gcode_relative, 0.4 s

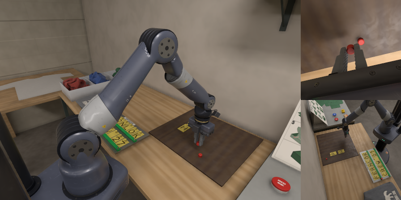R 472 -297 79, 0 0 -100, -41 -91 1, 17. Base. Camera -200 -370 625, 80 40 -45, 44 -90 -1

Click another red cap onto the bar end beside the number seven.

G91 G1 X-37.2 Y87.2 Z1.3 A0.0 B0.0 C0.0 S7.6
